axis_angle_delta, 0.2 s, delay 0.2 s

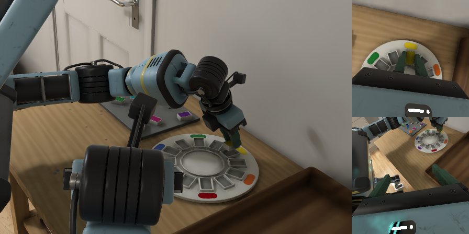R 388 -204 1088, 14 79 -60, 98 -19 -2, 110. L 721 170 876, 43 13 -89, 30 -96 0, 23. Base. Camera 304 -690 1474, 26 83 -50, 96 -26 6

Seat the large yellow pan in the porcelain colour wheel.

right position: 0.0 0.0 0.0
left position: 0.0 -0.1 -1.2; rotation: -0.48 0.12 -0.87 0.1; gripper: 1.8
base: 0.0 0.0 0.0
